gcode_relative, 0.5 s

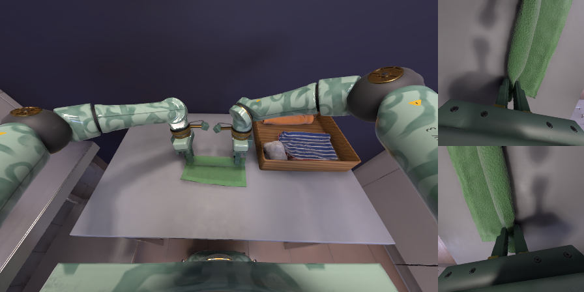R 474 -71 837, -21 4 -98, 98 -4 -21, 13. L 481 113 837, -22 -14 -97, -98 4 21, 11. Base. Head 0 52. Camera 153 0 1338, 62 0 -79, 0 -100 0

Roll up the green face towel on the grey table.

T1 G91 G1 X46.1 Y-0.6 Z5.7 A-0.7 B-18.9 C1.3 S11.8
T2 G91 G1 X41.4 Y-0.8 Z6.5 A-0.4 B-18.8 C1.3 S9.6
